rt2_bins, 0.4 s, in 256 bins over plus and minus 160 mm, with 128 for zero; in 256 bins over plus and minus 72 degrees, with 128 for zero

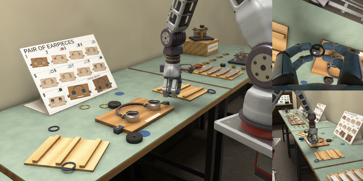R 290 -446 875, 0 0 -100, 79 62 0, 26, tips 19 -22 130, 18 20 130, -18 20 130, -18 -20 131. Camera 1047 502 1336, -49 -80 -34, -85 53 -2

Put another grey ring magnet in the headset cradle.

0 187 109 149 128 129 99 209 128 128 128 128 128 128 128 128 128 128 128 128
